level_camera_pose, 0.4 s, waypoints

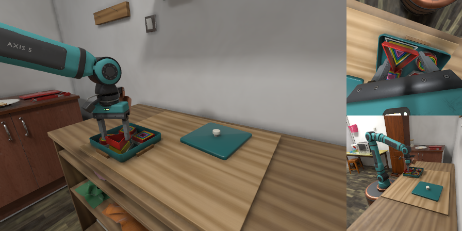R -217 262 540, 0 100 0, -99 0 16, 75. Base. Camera 340, -2 34 94, 100 5 0
R446566385500600500401500516075 B500500500

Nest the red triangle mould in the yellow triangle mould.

R446568385501600500401501515072
